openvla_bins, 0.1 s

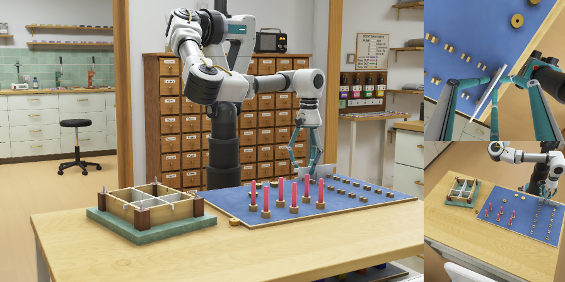R 311 96 1563, 0 99 16, -45 -14 88, 24, tips 0 -19 199, 16 9 199, -16 10 199. Base. Camera 1145, 0 -99 -16

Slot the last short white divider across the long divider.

128 128 128 128 128 128 30 128 130 128 126 127 128 129 127 128 128 128 128
